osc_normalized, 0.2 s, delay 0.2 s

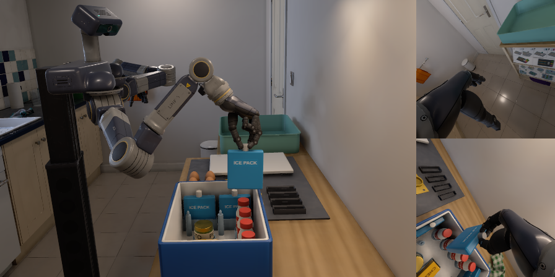R 482 -492 321, -1 -27 -96, 99 10 -3, 9, tips 15 34 124, 24 59 126, 6 57 125, -10 42 56, -22 42 51. L 162 627 273, 0 0 -100, -71 -71 0, 96, tips 15 12 123, 21 -106 124, 4 -106 125, -13 -107 122, -28 -104 102. Base. Camera 236 -1447 612, 14 95 -27, 99 -16 -4

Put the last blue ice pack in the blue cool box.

[-0.198, -0.213, -0.016, 0.001, 0.009, 0.005, 1.00, 0.000, 0.000, 0.000, 0.000, 0.000, 0.000, 0.000, 0.000, 0.000, 0.000, 0.000, 0.000, 0.000, 0.000, 0.000, 0.000, 0.000, 0.000, 0.000, 0.000, 0.000, -1.00, 0.000, 0.000, 0.000, 0.000, 0.000, 0.000, 0.000, 0.000, 0.000, 0.000, 0.000, 0.000, 0.000, 0.000, 0.000, 0.000, 0.000, 0.000]
